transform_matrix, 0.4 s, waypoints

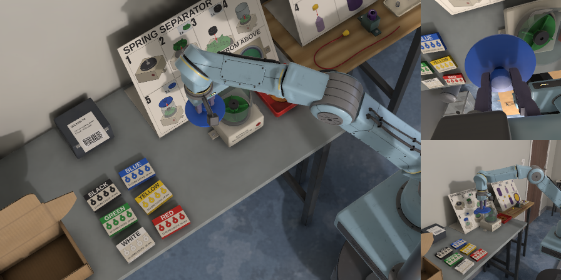R 551 386 979, 0 1 -100, 0 -100 -1, 26. Camera -222 815 2521, 39 -23 -89, -57 -82 -4
matrix: 1.000 0.001 0.000 0.551 0.001 -1.000 0.012 0.386 0.000 -0.012 -1.000 0.979; gripper: 0.026

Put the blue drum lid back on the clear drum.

matrix: 1.000 0.001 -0.003 0.559 0.001 -1.000 0.015 0.300 -0.003 -0.015 -1.000 0.959; gripper: 0.000
